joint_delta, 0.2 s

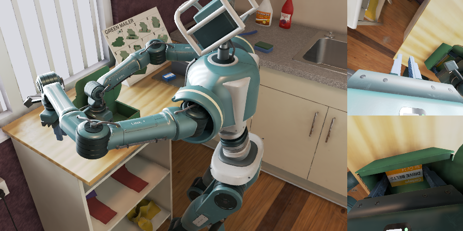R joints 92 -13 -108 55 -78 76 -11, 481 121 918, 0 0 -100, 98 -21 0, 91. L joints 105 56 -97 90 -82 95 -139, 494 323 1060, 0 0 -100, 13 -99 0, 18. Torso joints 417. Base. Camera -248 1047 1832, 33 -74 -59, -92 -40 -1

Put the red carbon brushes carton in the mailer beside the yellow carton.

R529508518515513523504500 L500500500501500500501500 B500500500
